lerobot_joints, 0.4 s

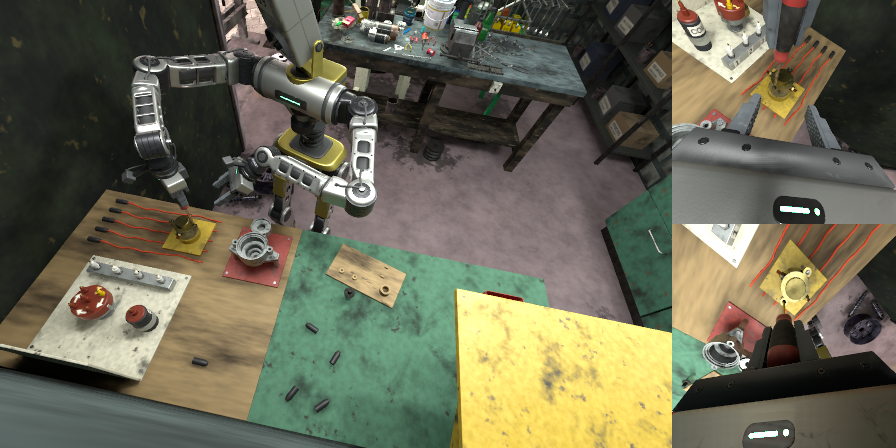R joints 104 25 -101 75 -77 89 69, 522 -122 235, 0 -1 -100, -34 -94 1, 29. L joints 81 29 -88 121 -139 57 56, 439 -58 216, 53 -58 -62, -73 -68 0, 62. Torso joints 476. Base. Camera 835 490 996, -52 -19 -83, -47 88 9
{"right_j1.pos": 104.3, "right_j2.pos": 24.5, "right_j3.pos": -100.6, "right_j4.pos": 75.5, "right_j5.pos": -76.5, "right_j6.pos": 89.1, "right_j7.pos": 69.4, "right_grip.pos": 26, "left_j1.pos": 80.6, "left_j2.pos": 29.4, "left_j3.pos": -87.6, "left_j4.pos": 121.2, "left_j5.pos": -138.8, "left_j6.pos": 57.4, "left_j7.pos": 56.0, "left_grip.pos": 57, "t1.pos": 475.7, "forward.pos": 0.0, "left.pos": 0.0, "turn_left.pos": 0.0}

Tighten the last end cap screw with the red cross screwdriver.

{"right_j1.pos": 105.6, "right_j2.pos": 24.3, "right_j3.pos": -103.2, "right_j4.pos": 75.3, "right_j5.pos": -74.6, "right_j6.pos": 87.3, "right_j7.pos": 120.0, "right_grip.pos": 0, "left_j1.pos": 80.6, "left_j2.pos": 29.4, "left_j3.pos": -87.6, "left_j4.pos": 121.1, "left_j5.pos": -138.8, "left_j6.pos": 57.3, "left_j7.pos": 56.0, "left_grip.pos": 57, "t1.pos": 475.5, "forward.pos": 0.0, "left.pos": 0.0, "turn_left.pos": 0.0}
